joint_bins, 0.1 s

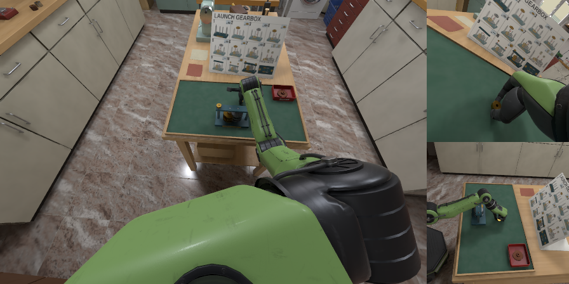R joints 26 17 79 -73 26, 617 -333 25, 0 0 -100, 87 -49 0, 9, tips 15 30 124, 15 63 125, 7 43 69, -10 41 61. Torso joints 685. Base. Camera 110 -18 639, 43 -13 -89, -29 -96 0

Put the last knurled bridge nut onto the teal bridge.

129 129 132 122 128 0 128 128 128 128 128 128 128 128 127 128 128 127 128 128 128 128
